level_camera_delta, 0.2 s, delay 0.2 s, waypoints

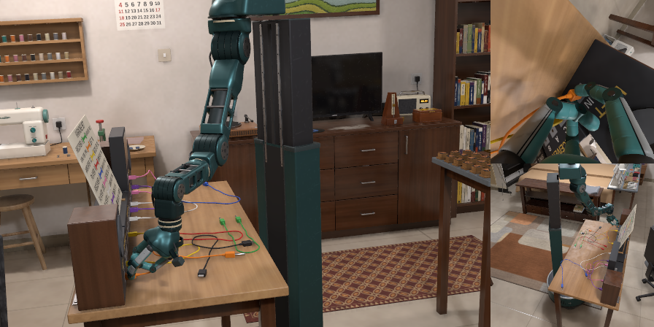R -314 591 1319, -67 73 -9, -73 -68 -10, 23, tips 0 29 107, 12 7 149, -14 8 150. Base. Camera 628, -1 23 97, 100 5 0

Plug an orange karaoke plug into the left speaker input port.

R500498499500500500513t500500499i509505498m491505498
